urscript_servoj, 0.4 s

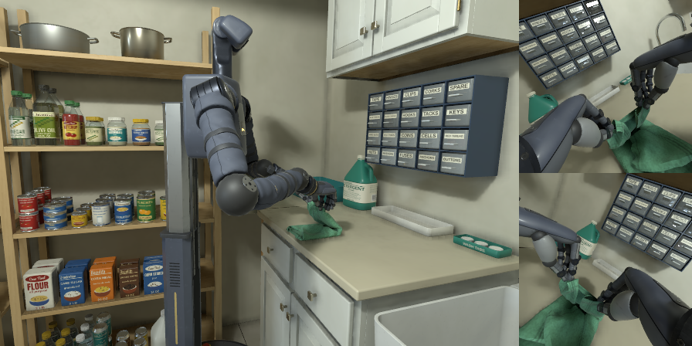R joints 23 43 -62 122 13 -31 43, 418 -3 1025, 19 45 -87, 69 57 45, 0, tips 14 38 126, 21 49 125, 4 49 127, -12 47 122, -28 49 109. L joints 6 39 -67 135 -41 -77 86, 378 87 1024, 47 -17 -87, -88 -13 -45, 0, tips 13 -41 125, 21 -47 125, 3 -52 127, -12 -47 122, -28 -49 110. Torso joints 877. Base. Camera 288 -1078 1286, -9 99 -13, 100 10 1
servoj([0.4061, 0.7523, -1.0885, 2.1247, 0.2334, -0.5332, 0.7434]) # right
rq_move(255) # right
set_thumb([0.014, 0.038, 0.126]) # right
set_index([0.021, 0.049, 0.125]) # right
set_middle([0.004, 0.049, 0.127]) # right
set_ring([-0.012, 0.047, 0.122]) # right
set_little([-0.028, 0.049, 0.109]) # right
servoj([0.1113, 0.6775, -1.1762, 2.3482, -0.7206, -1.3521, 1.5072]) # left
rq_move(255) # left
set_thumb([0.013, -0.041, 0.125]) # left
set_index([0.021, -0.047, 0.125]) # left
set_middle([0.003, -0.052, 0.127]) # left
set_ring([-0.012, -0.047, 0.122]) # left
set_little([-0.028, -0.049, 0.110]) # left
set_torso([0.877])
set_base([0.000, 0.000, 0.0000])

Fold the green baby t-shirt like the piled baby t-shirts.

servoj([0.3841, 0.7582, -1.0816, 2.1332, 0.2145, -0.5255, 0.7466]) # right
set_thumb([0.016, 0.049, 0.123]) # right
set_index([0.020, 0.043, 0.123]) # right
set_middle([0.004, 0.044, 0.125]) # right
servoj([0.1023, 0.6747, -1.1879, 2.3441, -0.7447, -1.3462, 1.5093]) # left
set_thumb([0.016, -0.048, 0.122]) # left
set_index([0.020, -0.043, 0.123]) # left
set_middle([0.004, -0.047, 0.124]) # left
set_base([0.000, 0.000, -0.0001])
